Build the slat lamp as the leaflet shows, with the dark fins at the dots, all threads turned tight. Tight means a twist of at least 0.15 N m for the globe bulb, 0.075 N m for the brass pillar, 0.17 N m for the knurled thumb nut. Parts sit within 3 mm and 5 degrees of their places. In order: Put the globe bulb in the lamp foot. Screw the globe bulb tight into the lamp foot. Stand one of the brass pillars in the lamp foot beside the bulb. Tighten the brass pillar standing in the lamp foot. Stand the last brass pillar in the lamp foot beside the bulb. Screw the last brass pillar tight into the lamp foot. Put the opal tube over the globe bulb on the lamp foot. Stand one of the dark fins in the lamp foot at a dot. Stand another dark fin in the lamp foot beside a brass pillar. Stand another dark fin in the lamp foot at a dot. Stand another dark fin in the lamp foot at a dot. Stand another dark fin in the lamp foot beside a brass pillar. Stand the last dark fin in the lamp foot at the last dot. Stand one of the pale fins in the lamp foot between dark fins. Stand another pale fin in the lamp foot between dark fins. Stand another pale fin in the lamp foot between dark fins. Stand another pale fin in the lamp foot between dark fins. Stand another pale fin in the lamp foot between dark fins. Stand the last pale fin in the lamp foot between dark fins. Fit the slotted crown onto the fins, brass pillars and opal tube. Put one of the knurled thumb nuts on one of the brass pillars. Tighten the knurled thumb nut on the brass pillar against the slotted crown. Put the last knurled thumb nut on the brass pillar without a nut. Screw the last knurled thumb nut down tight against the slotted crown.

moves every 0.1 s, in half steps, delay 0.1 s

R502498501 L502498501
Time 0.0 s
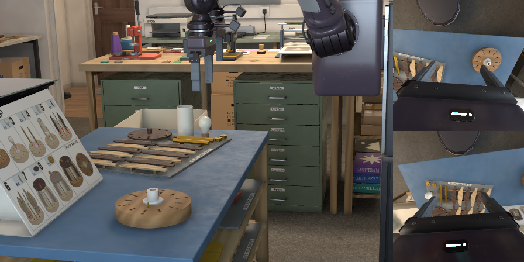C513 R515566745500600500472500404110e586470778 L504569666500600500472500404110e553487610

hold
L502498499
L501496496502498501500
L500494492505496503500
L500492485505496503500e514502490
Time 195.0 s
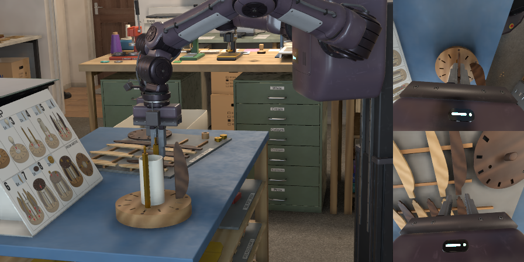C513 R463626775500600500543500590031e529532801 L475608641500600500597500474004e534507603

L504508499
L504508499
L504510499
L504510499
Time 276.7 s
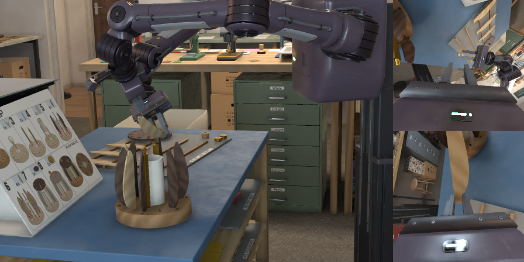C513 R476609697536566434413549501017e515528783 L464578664519571568462442572026e530518603

R503490497486488508500 L516500520510502497500
R503494497493494504500 L510500505
hold
L504500499500500500500
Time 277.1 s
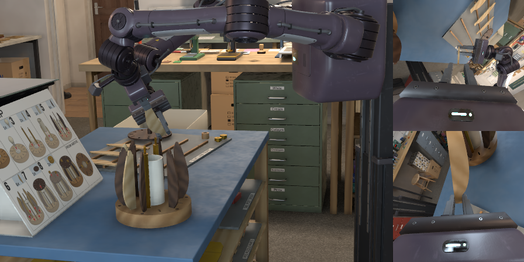C513 R476608697539562431410543488017e515529783 L466578668522566571462438569026e529521602

hold
L504500501
L505502503
L507508508
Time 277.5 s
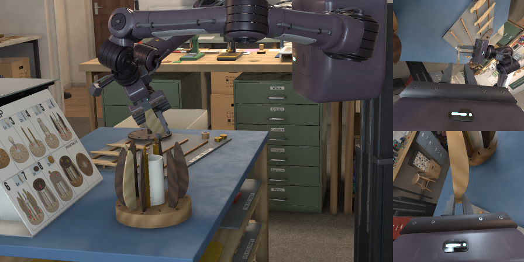C513 R476608697539562431410543488017e515529783 L466579669522566571462439569026e529521603

L510518520
L515528529
L517536537
L516540541502500499500
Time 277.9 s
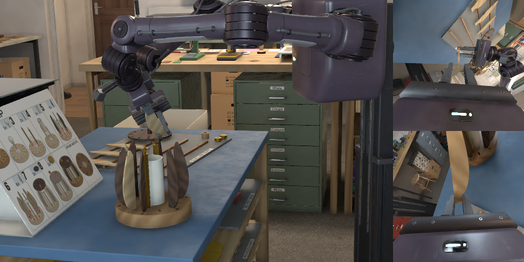C513 R476608697538562431410543488017e515529783 L468584674522566571462439569026e529525602

L516536539
L515528531
L510518520
L507510510500498500474
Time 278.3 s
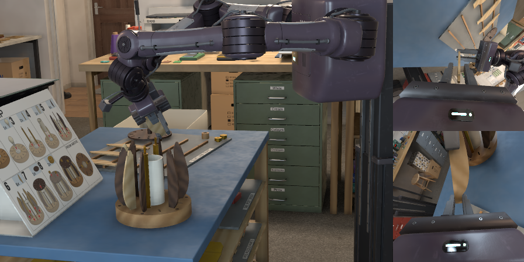C513 R476608697538562431410543488017e515529783 L470591682523566572462438569026e527531603

hold
L504500499500500500500
L504498499
hold
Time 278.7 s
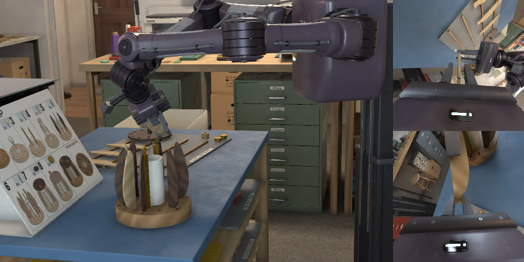C513 R476608697538562431410543488017e515529783 L471592683523566572461438569019e527532603

hold
hold
hold
R504498499500500500514
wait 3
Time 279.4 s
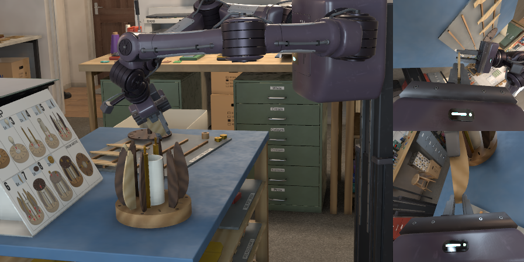C513 R476608697538561431410543488017e515529783 L471592683523566572461438569004e527532603

hold
hold
R502498501
R501496504
R498492507 L506498498
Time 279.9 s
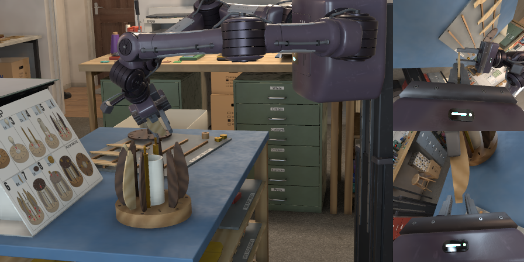C513 R476608697539561431410543488031e515529783 L471592683523566572461438569004e527532603

R494484514 L510494491498496499500
R490480524502502499500 L515486481495492497500
R489484533509506495500 L529474464492488494500
R488490537514512492500 L543464448489482491500
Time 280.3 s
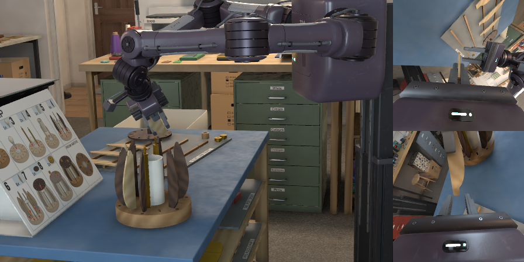C513 R474605702538562431411544490031e516527784 L473590680521567571457441569004e529532600

R491500540521520487500 L551458433486476487500
R493510546528526483500 L557456425483472484500
R491516548532530482500 L560462422480470483500
R489520549534532482500 L560470420478468483500e561466446
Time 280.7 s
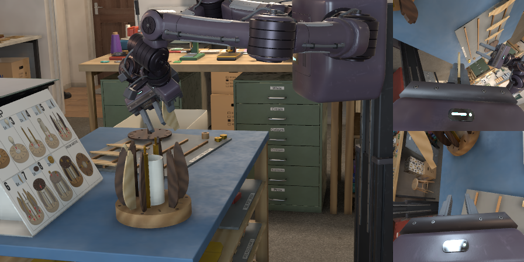C513 R471606711534570437416553513031e517524785 L484581665514574566439454564004e540530584

R491520548533534484500 L555482417474468483500e560448457
R491520548531534487500 L552492416472466481500e556444471
R491520548531536487500 L547502413469464480500e550448479
R491518548531538487500e497508497 L540508409468464482500e544450487
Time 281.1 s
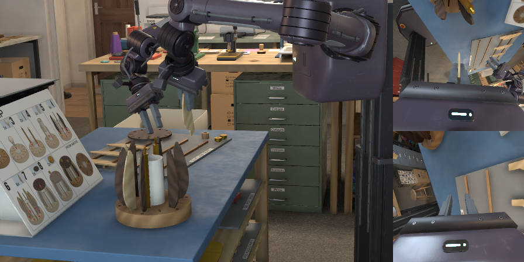C513 R468610722528581448431555548031e518523786 L496578646509584553418475552004e555521573

R489518549532538488500e498510499 L531516406466464485500e536452496
R491518548531538491500 L522522404466462485500e529458500
R491516548529540493500 L510526401467460487500e514472504
R491518548529542493500 L498530402468460491500e502478508
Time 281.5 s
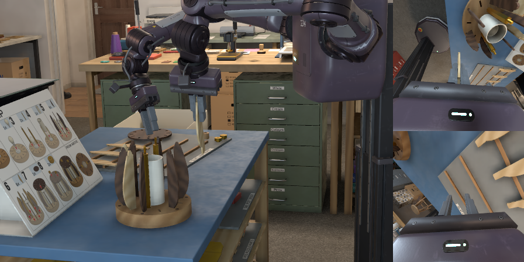C513 R466614733521589461455545577031e518524787 L501582625507594534404496529004e565512571

R491518548527542494500 L482534409469460494500e488478516
R489518549526542496500 L466538418470462496500e471484521
R489518549527542498500 L447546432472462498500
R489516549525544501500 L433550449475464501500
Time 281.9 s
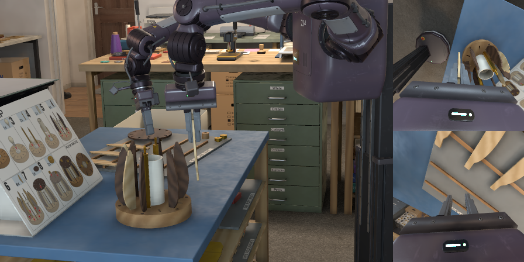C513 R463619744514596474485528595031e519524789 L496591606504599514400504499004e564508572

R490516551524544503500 L428548467480470504500
R492516552522544504500 L432542489485476505500
R492516552520542505500 L448532513491482505500
R492516550520540505500 L463524532495490504500
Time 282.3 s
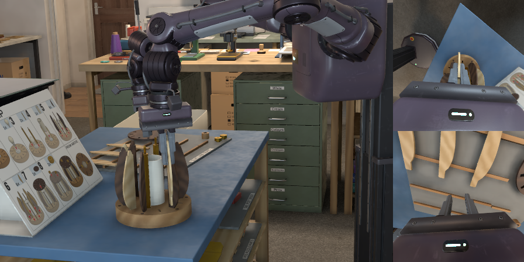C513 R460623755506599488518510598031e521526791 L481601600502600501403502477004e551510580

R494512543516536506500 L478516540
R495508533512528505500 L487508539
R497504520507518504500 L494504529501500502500
R500502508505510503500 L497502518
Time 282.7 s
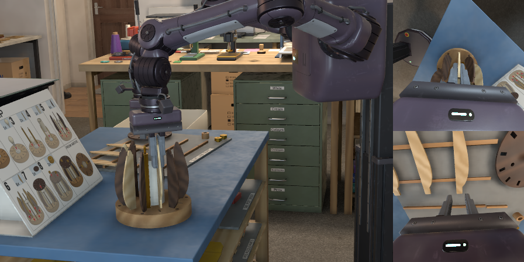C513 R458626764501600499542501591031e521527792 L476604609500600499403500474004e544512585

R502500501
hold
hold
hold
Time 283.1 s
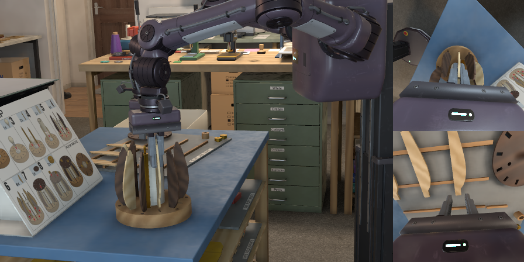C513 R458626765500600500544500590031e521528793 L475604610500600500403500474004e543512586

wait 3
L503500497
hold
hold
L502498499
hold
hold
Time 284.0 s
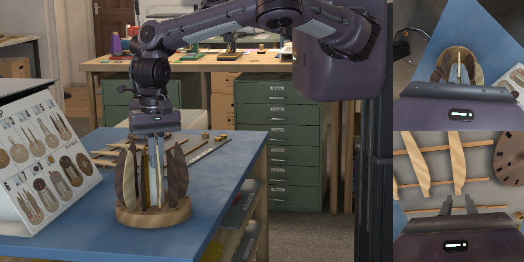C513 R458626765500600500544500590031e521527793 L475604610500600500403500474004e543512586

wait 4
L504502501
L505506503
hold
L502500499
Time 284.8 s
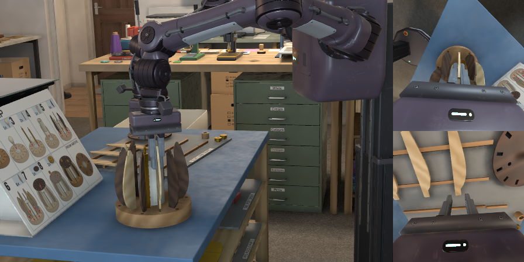C513 R458626765500600500544500590031e521527793 L476605610500600500403500474004e543513586

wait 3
L504500499
L504502499
L502506499
L502508499
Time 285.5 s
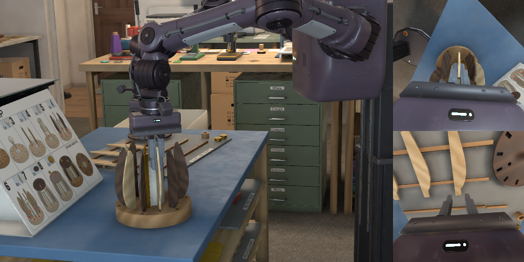C513 R458626765500600500544500590031e521527793 L476606610500600500403500474004e543513586

L504510501
L504510501
L504510499
L504510499
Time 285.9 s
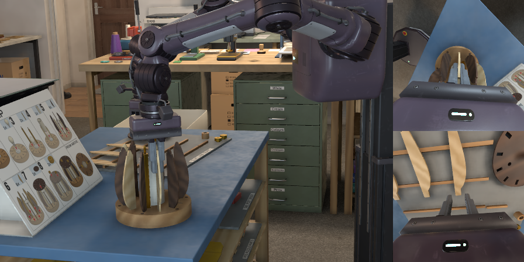C513 R458626765500600500544500590031e521527793 L476608610500600500403500474004e543514586

L502510499
L502510499
L504508499
L504508499
